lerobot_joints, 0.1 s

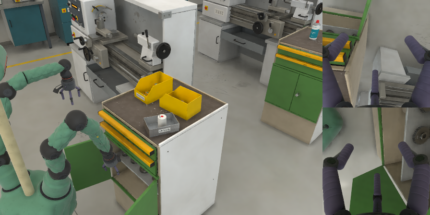R joints 44 -19 38 128 -2 7 55, 291 -370 388, 31 2 -95, 94 -17 30, 86. L joints -37 34 -4 72 -16 91 39, 492 -56 740, 0 0 -100, 0 100 0, 102. Torso joints 14. Camera -917 -928 1707, 82 17 -55, 19 -98 -1
{"right_j1.pos": 44.0, "right_j2.pos": -18.9, "right_j3.pos": 37.8, "right_j4.pos": 128.1, "right_j5.pos": -2.3, "right_j6.pos": 7.2, "right_j7.pos": 54.6, "right_grip.pos": 85, "left_j1.pos": -37.2, "left_j2.pos": 33.8, "left_j3.pos": -4.0, "left_j4.pos": 71.6, "left_j5.pos": -15.9, "left_j6.pos": 91.0, "left_j7.pos": 38.7, "left_grip.pos": 100, "t1.pos": 13.6}

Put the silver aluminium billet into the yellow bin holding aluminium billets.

{"right_j1.pos": 43.2, "right_j2.pos": -27.3, "right_j3.pos": 58.6, "right_j4.pos": 117.2, "right_j5.pos": -8.6, "right_j6.pos": 2.4, "right_j7.pos": 63.4, "right_grip.pos": 88, "left_j1.pos": -37.2, "left_j2.pos": 33.9, "left_j3.pos": -4.2, "left_j4.pos": 71.4, "left_j5.pos": -15.9, "left_j6.pos": 91.3, "left_j7.pos": 38.6, "left_grip.pos": 100, "t1.pos": 12.0}
